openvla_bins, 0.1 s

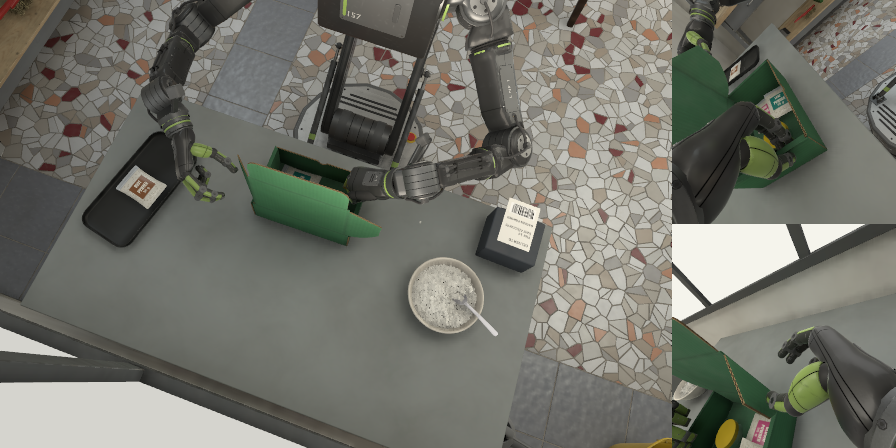R -238 -91 1039, 82 46 32, -37 88 -31, 50, tips 15 15 124, 24 79 125, 6 79 125, -9 40 66, -21 39 59. L 63 -75 1138, -5 31 95, 94 34 -6, 4, tips 15 -36 124, 23 -56 126, 6 -55 125, -10 -43 56, -22 -42 51. Base. Camera 1134, 4 -31 -95

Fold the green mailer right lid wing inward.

128 128 128 128 128 127 131 128 128 128 128 128 128 128 128 128 128 128 128 128 128 128 128 128 128 128 128 128 0 128 128 128 128 128 128 128 128 128 128 128 128 128 128 128 128 128 128
